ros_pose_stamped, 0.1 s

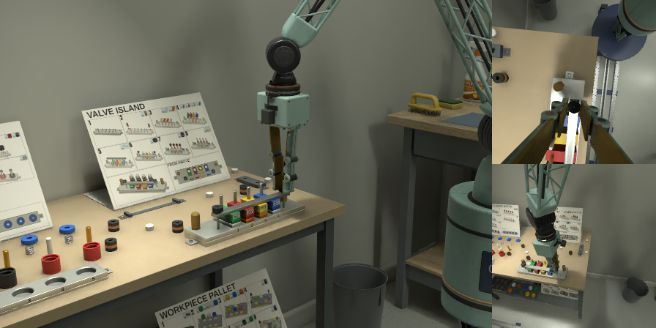R 184 -585 96, 0 0 -100, 63 78 0, 27. Base. Camera 1758 -305 621, -93 -23 -28, -23 97 -2
pose: {position: {x: 0.1836, y: -0.5851, z: 0.0960}, orientation: {x: -0.332, y: -0.943, z: -0.001, w: 0.001}}
gripper: {position: 0.0271}
base: {forward: 0.0000, left: 0.0000, turn_left: 0.000}

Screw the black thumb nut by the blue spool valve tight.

pose: {position: {x: 0.1835, y: -0.5856, z: 0.0960}, orientation: {x: -0.340, y: -0.941, z: 0.003, w: -0.001}}
gripper: {position: 0.0000}
base: {forward: -0.0001, left: 0.0000, turn_left: 0.000}
